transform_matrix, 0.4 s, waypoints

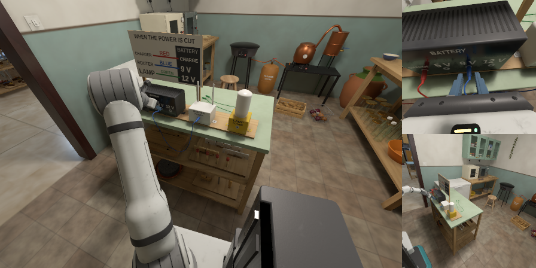R 397 -627 900, -9 -68 -72, -99 14 -1, 27. Base. Head -75 40. Camera -54 68 1369, 20 -74 -64, -97 -26 0
matrix: -0.105 -0.990 -0.089 0.397 -0.715 0.137 -0.685 -0.627 0.691 -0.008 -0.723 0.900; gripper: 0.027
base: 0.000 0.000 0.000
head: -1.308 0.700

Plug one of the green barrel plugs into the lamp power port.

matrix: 0.200 -0.965 0.169 0.415 -0.746 -0.262 -0.612 -0.509 0.635 -0.003 -0.772 1.013; gripper: 0.030
head: -1.305 0.699
